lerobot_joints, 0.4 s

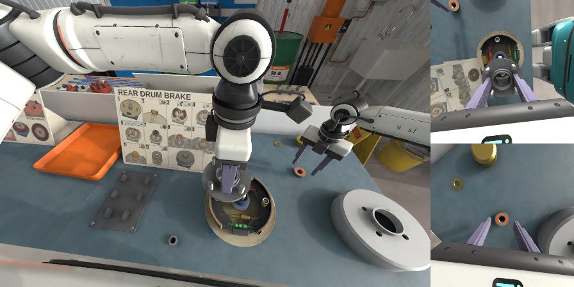R joints 92 50 -107 86 -88 75 -104, 511 -311 56, 0 0 -100, -64 -77 0, 64. L joints 107 14 -88 109 108 -91 5, 334 0 236, 0 1 -100, -100 0 0, 64. Torso joints 369. Base. Head 6 47. Camera 150 9 538, 68 7 -73, 11 -99 0
{"right_j1.pos": 91.6, "right_j2.pos": 49.7, "right_j3.pos": -106.6, "right_j4.pos": 86.2, "right_j5.pos": -87.9, "right_j6.pos": 74.8, "right_j7.pos": -104.2, "right_grip.pos": 50, "left_j1.pos": 107.2, "left_j2.pos": 14.3, "left_j3.pos": -87.7, "left_j4.pos": 108.8, "left_j5.pos": 108.1, "left_j6.pos": -91.3, "left_j7.pos": 5.1, "left_grip.pos": 50, "t1.pos": 369.1, "forward.pos": 0.0, "left.pos": 0.0, "turn_left.pos": 0.0, "pan.pos": 6.2, "tilt.pos": 47.0}

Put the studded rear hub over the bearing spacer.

{"right_j1.pos": 91.5, "right_j2.pos": 49.7, "right_j3.pos": -106.6, "right_j4.pos": 86.3, "right_j5.pos": -88.0, "right_j6.pos": 74.7, "right_j7.pos": -104.1, "right_grip.pos": 50, "left_j1.pos": 104.9, "left_j2.pos": 5.0, "left_j3.pos": -90.5, "left_j4.pos": 101.9, "left_j5.pos": 104.6, "left_j6.pos": -88.0, "left_j7.pos": 6.7, "left_grip.pos": 42, "t1.pos": 369.5, "forward.pos": 0.0, "left.pos": 0.0, "turn_left.pos": 0.0, "pan.pos": 6.3, "tilt.pos": 46.9}
